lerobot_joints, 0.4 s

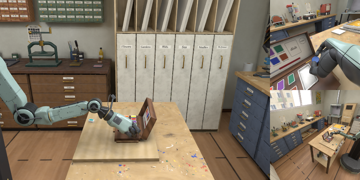R joints 86 18 85 -13 -51 71, 131 -707 72, 43 -50 -75, -76 -65 0, 14, tips 22 33 129, 23 78 131, 8 53 80, -13 50 71. Torso joints 714. Base. Camera -943 -662 713, 94 -4 -35, -4 -100 1
{"j1.pos": 85.9, "j2.pos": 17.8, "j3.pos": 84.8, "j4.pos": -12.8, "j5.pos": -50.8, "j6.pos": 71.4, "grip.pos": 12, "thumb_x.pos": 22.3, "thumb_y.pos": 33.0, "thumb_z.pos": 128.7, "index_x.pos": 23.2, "index_y.pos": 78.1, "index_z.pos": 130.7, "middle_x.pos": 8.3, "middle_y.pos": 53.4, "middle_z.pos": 79.9, "ring_x.pos": -13.3, "ring_y.pos": 50.0, "ring_z.pos": 71.4, "t1.pos": 714.0, "forward.pos": 0.0, "left.pos": 0.0, "turn_left.pos": 0.0}

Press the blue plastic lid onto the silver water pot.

{"j1.pos": 85.8, "j2.pos": 18.0, "j3.pos": 83.7, "j4.pos": -13.1, "j5.pos": -49.9, "j6.pos": 71.7, "grip.pos": 9, "thumb_x.pos": 21.9, "thumb_y.pos": 34.5, "thumb_z.pos": 127.4, "index_x.pos": 23.7, "index_y.pos": 74.4, "index_z.pos": 129.1, "middle_x.pos": 8.3, "middle_y.pos": 53.4, "middle_z.pos": 80.0, "ring_x.pos": -13.3, "ring_y.pos": 49.9, "ring_z.pos": 71.5, "t1.pos": 714.0, "forward.pos": -0.1, "left.pos": 0.0, "turn_left.pos": 0.0}
